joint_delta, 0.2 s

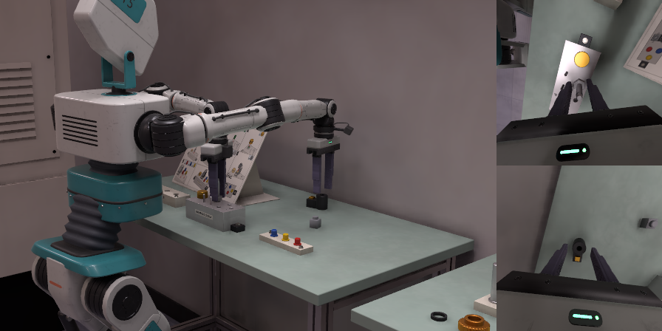R joints 97 17 -115 28 -67 86 -87, 648 -290 892, 0 0 -100, -99 -10 0, 58. L joints 97 -10 -92 89 97 -87 -153, 326 -132 899, 0 0 -100, 94 33 0, 37. Torso joints 312. Base. Camera -1121 -1632 1462, 71 67 -22, 69 -73 0

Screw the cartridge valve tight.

R501500500500500501500500 L506500496500506505759500 B500500500
